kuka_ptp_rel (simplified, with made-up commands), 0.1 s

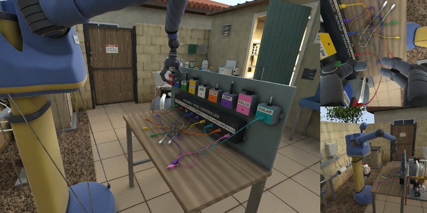R joints 108 20 -113 103 -68 14 0, 736 -2 331, -2 4 -100, -99 14 3, 31, tips 0 -27 159, 15 26 160, -15 26 160. Torso joints 866. Base. Camera 278 -1074 550, 31 89 -33, 94 -33 2

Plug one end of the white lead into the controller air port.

PTP_REL {A1 0.31, A2 1.05, A3 -1.04, A4 1.49, A5 0.58, A6 -0.28, A7 -7.61}
GRIP(30.6)
